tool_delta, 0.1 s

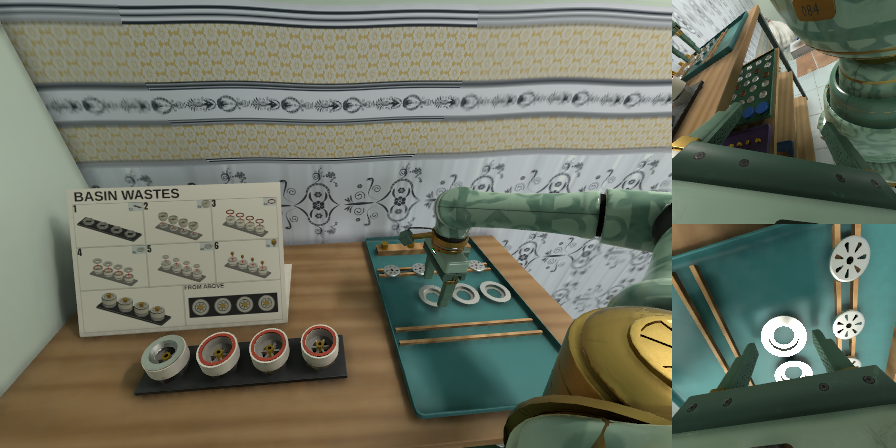R 228 465 451, 0 100 0, -9 0 100, 75. L -142 523 9, 84 45 30, -6 63 -77, 110. Base. Head -43 33. Camera 505, 0 54 84, 100 0 0

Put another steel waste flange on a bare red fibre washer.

R500500513499500500500 L500500500 B500500500
